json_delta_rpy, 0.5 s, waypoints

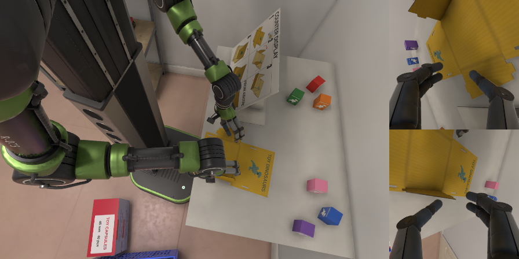R 322 -107 130, 54 25 -80, 72 35 60, 45, tips 0 -31 146, 12 30 147, -12 30 147. L 312 63 65, 57 -43 -70, -57 41 -71, 50, tips 0 38 147, 12 -29 147, -12 -29 147. Base. Camera 255 -287 844, -12 37 -92, 94 35 2

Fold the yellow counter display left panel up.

{"right": {"position": {"x": -21.5, "y": 36.3, "z": -88.5}, "rotation": {"roll": 0.4, "pitch": -0.1, "yaw": -1.0}, "grip": 0.36, "thumb": {"thumb_x": 0.0, "thumb_y": 0.1, "thumb_z": 0.0}, "index": {"index_x": 0.0, "index_y": 0.3, "index_z": 0.1}, "middle": {"middle_x": 0.0, "middle_y": 0.3, "middle_z": 0.1}}, "left": {"position": {"x": -50.3, "y": 46.3, "z": -7.6}, "rotation": {"roll": -1.0, "pitch": -2.2, "yaw": -18.7}, "grip": 0.33, "thumb": {"thumb_x": 0.0, "thumb_y": -6.9, "thumb_z": -0.8}, "index": {"index_x": 0.0, "index_y": -0.2, "index_z": 0.0}, "middle": {"middle_x": 0.0, "middle_y": -0.2, "middle_z": 0.0}}, "base": {"forward": 0.1, "left": 0.2, "turn_left": 0.0}}
